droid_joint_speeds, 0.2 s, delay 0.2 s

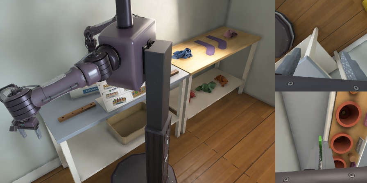R joints 85 51 -107 72 -69 3 53, 533 -375 156, 0 0 -100, -85 52 0, 3. L joints 79 64 -99 91 -71 -5 43, 463 368 157, 0 0 -100, 96 28 0, 75. Torso joints 867. Base. Camera -375 843 985, 33 -73 -59, -92 -39 -4

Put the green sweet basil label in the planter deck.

[-0.11, -0.48, 0.18, -0.11, -0.11, -0.12, 0.62, 1.00, 0.00, 0.00, 0.00, 0.01, 0.00, 0.00, 0.00, 0.32, 0.000, 0.000, 0.000, 0.00]
